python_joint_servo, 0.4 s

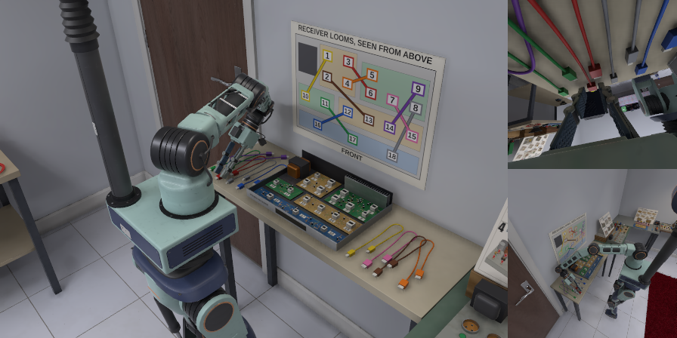R joints -22 87 26 45 0 88 -142, 389 361 28, -71 6 -70, -9 -100 0, 30. Torso joints 443. Base. Camera -457 -868 991, 53 65 -55, 75 -66 -6
arm.servo_j([-0.381, 1.511, 0.451, 0.783, -0.002, 1.529, -2.479])
arm.gripper.move(0.030)
torso.move(0.443)
base.move(0.000, 0.000, 0.000)

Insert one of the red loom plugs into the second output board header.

arm.servo_j([-0.380, 1.517, 0.450, 0.779, -0.002, 1.525, -2.479])
